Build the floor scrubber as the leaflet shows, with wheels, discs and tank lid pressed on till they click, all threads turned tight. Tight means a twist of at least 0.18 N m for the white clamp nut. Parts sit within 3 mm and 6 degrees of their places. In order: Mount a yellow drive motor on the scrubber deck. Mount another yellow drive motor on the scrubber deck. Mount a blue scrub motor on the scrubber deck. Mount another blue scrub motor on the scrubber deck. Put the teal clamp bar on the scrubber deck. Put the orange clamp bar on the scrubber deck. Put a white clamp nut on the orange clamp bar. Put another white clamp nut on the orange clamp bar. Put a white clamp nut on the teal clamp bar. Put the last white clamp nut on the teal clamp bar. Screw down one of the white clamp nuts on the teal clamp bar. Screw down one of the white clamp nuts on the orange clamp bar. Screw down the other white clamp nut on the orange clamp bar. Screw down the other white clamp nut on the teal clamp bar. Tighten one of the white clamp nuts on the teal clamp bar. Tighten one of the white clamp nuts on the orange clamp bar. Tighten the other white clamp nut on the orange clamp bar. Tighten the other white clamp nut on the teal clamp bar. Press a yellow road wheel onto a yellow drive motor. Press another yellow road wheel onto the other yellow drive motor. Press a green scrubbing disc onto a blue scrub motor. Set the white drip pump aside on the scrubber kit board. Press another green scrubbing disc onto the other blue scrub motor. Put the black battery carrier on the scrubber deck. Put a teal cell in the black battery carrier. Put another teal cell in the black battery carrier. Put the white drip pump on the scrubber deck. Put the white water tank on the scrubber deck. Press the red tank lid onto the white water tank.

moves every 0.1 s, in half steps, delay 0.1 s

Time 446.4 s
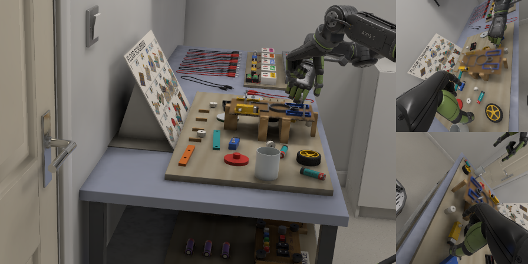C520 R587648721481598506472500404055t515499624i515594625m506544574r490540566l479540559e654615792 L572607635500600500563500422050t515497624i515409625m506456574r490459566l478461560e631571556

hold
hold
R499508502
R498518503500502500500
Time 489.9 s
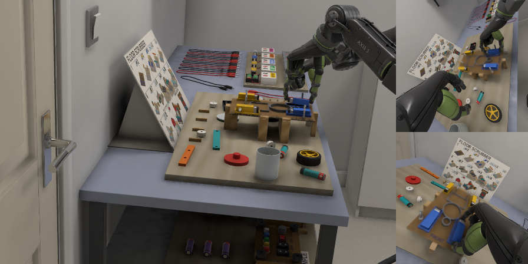C520 R581632696492597478401494510041t515509624i515584625m506545563r490542556l478541551e631614774 L573607635500600500563500422037t515480624i524428625m506427625r490459566l479461559e627590560

hold
R502498501
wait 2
R502496501
R502494501
R504492501
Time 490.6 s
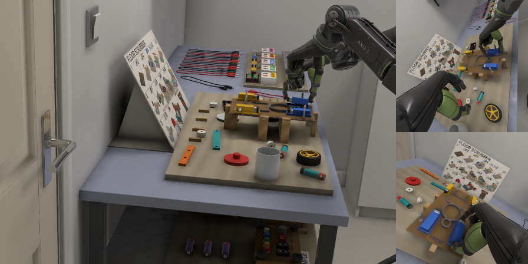C520 R581632695492597477401494510041t515509624i515584625m506545563r490542556l478541551e631614773 L573607635500600500563500422037t515480624i524428625m506427625r490459566l479461559e627590560

R506490502498502499500
hold
hold
hold
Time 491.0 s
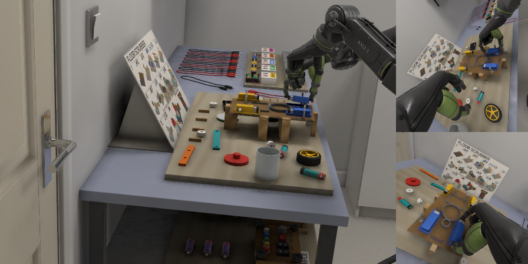C520 R581630695492597477401495510041t515509624i515584625m506545563r490542556l478541551e630614773 L573607635500600500563500422037t515480624i524428625m506427625r490459566l479461559e627590560

hold
hold
R501498503
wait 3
Rt502517499i501483498r500501499l500500499
R502502501
R502506501
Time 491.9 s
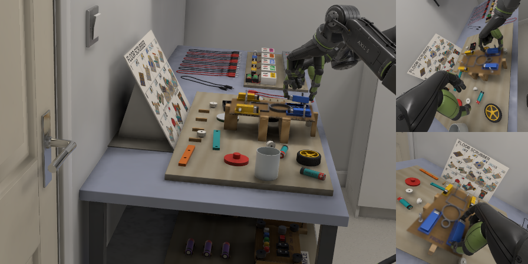C520 R581630696492597477401495510041t515509624i515584625m506545563r490543556l478542551e630614773 L573607635500600500563500422037t515480624i524428625m506427625r490459566l479461559e627590560

R503510502
R505508503
R507502507
R505500506506500499500
